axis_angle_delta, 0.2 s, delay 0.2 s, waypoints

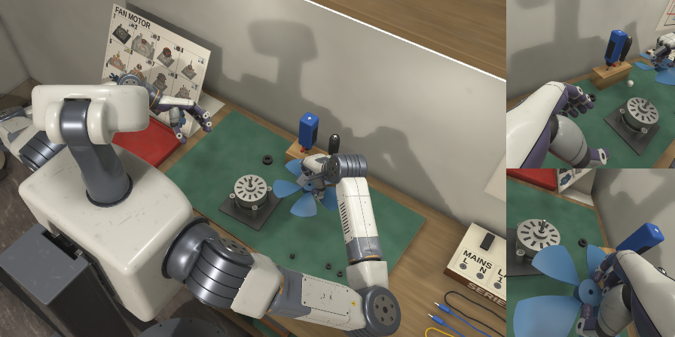R 505 -149 958, -7 4 -100, 53 85 0, 21, tips 17 22 107, 17 71 107, 6 45 63, -10 43 56, -22 42 51. L 453 207 982, -24 -67 -71, -94 34 0, 64, tips 15 -7 124, 21 -86 125, 5 -86 125, -13 -87 121, -27 -88 109. Base. Camera -198 -523 2085, 47 38 -80, 60 -80 -2

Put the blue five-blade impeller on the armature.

right position: -3.5 9.2 1.3; rotation: 0.16 0.06 0.98 0.6; gripper: 0.6; thumb: 0.1 1.2 -0.4; index: 0.2 -1.1 -0.4; middle: 0.0 -0.1 0.1; ring: 0.0 0.0 0.0; little: 0.0 0.0 0.0
left position: 0.0 0.0 0.0; gripper: 6.4; thumb: 0.0 0.0 0.0; index: 0.0 0.0 0.0; middle: 0.0 0.0 0.0; ring: 0.0 0.1 0.0; little: 0.0 0.0 0.0
base: 0.0 0.0 0.0
